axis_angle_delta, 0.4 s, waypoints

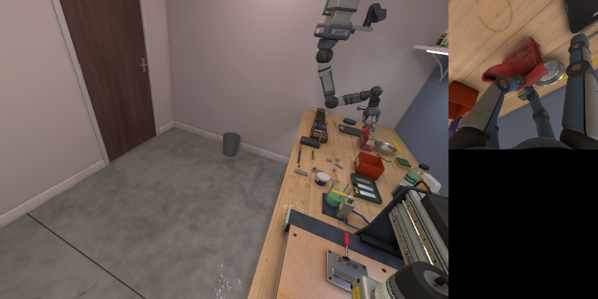R 422 -188 979, 24 -11 -96, 92 -27 26, 1, tips 0 -7 148, 99 0 141, -1 10 150, -89 0 146. Base. Camera -706 -1451 1503, 5 83 -56, 100 1 10

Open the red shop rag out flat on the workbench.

position: -6.6 2.4 -7.9; rotation: 0.42 0.90 -0.13 10.6; gripper: 0.0; thumb: 0.0 1.2 -0.7; index: 0.1 0.0 0.0; middle: 0.1 -2.2 -1.2; ring: 0.0 0.0 0.0
base: 0.0 0.0 0.0
